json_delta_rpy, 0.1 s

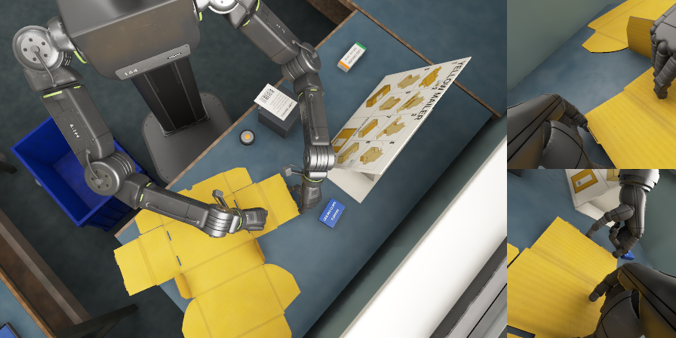R 560 87 15, 0 0 -100, 25 97 0, 32, tips 13 8 104, 12 68 105, 5 36 62, -8 34 56, -18 33 50. L 565 225 21, -21 -26 -94, -98 12 19, 34, tips 17 -7 105, 11 -71 105, 5 -37 63, -8 -34 55, -18 -33 50. Base. Camera 674 26 1045, -24 11 -96, 41 91 1

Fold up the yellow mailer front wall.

{"right": {"grip": 0.40}, "left": {"position": {"x": 0.1, "y": -1.5, "z": 1.1}, "rotation": {"roll": 0.8, "pitch": -2.4, "yaw": -0.9}, "grip": 0.42, "thumb": {"thumb_x": -2.0, "thumb_y": -0.7, "thumb_z": 0.0}, "index": {"index_x": 1.1, "index_y": -0.7, "index_z": -0.3}}}
